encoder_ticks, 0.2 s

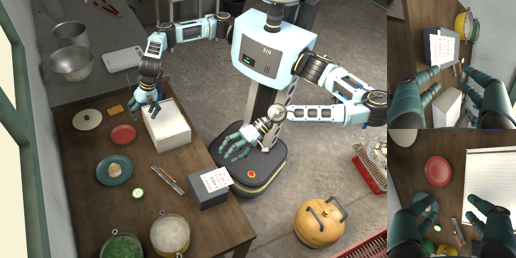R joints 92 30 -78 72 -105 96 63, 614 -192 154, 23 -9 -97, -89 39 -25, 57, tips 19 -36 131, 19 37 131, -19 36 131, -19 -36 131. L joints 119 68 -124 131 42 -42 -113, 534 173 143, 77 -30 -57, 53 -20 82, 42, tips 19 29 131, 19 -29 131, -19 -29 131, -19 29 131. Torso joints 576. Base. Camera 1075 488 1012, -48 -43 -77, -67 74 0
3099,2391,1162,2867,853,3144,2767,57,19,-36,131,19,37,131,-19,36,131,-19,-36,131,3399,2820,639,3541,2530,1575,764,42,19,29,131,19,-29,131,-19,-29,131,-19,29,131,576,0,0,2048

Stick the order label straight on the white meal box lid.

3100,2391,1155,2863,842,3141,2767,56,19,-37,130,19,37,131,-19,37,131,-19,-37,131,3320,2936,648,3511,2564,1679,581,42,19,29,131,19,-29,131,-19,-29,131,-19,29,131,577,0,0,2048
